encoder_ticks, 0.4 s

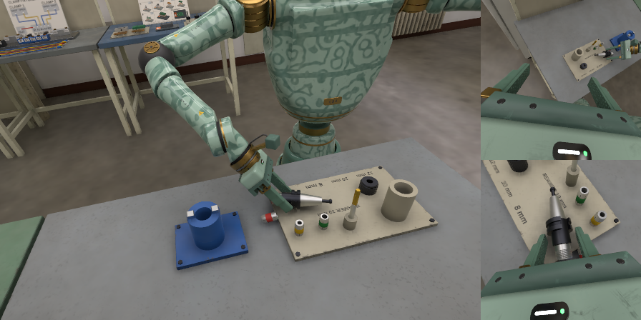R joints 73 64 -91 99 -82 38 -74, 510 -235 884, 32 62 -72, 95 -24 22, 53. L joints 80 59 -30 129 128 -115 -110, 437 225 1224, 56 -38 -73, -55 -84 2, 110. Torso joints 328. Base. Camera 943 -342 1363, -78 2 -62, 9 99 -9
2884,2772,1012,3179,1112,2477,1210,53,2963,2723,1710,3519,3500,734,794,110,328,0,0,2048

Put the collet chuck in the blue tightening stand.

2881,2777,1015,3177,1122,2480,1198,51,2964,2722,1709,3519,3500,734,795,110,328,0,0,2048
